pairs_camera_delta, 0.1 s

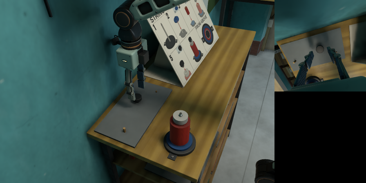R -3 -10 884, 8 74 67, 50 -61 62, 59. Camera 643, -9 -75 -66

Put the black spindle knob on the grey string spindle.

position x=-1 y=+4 z=+3
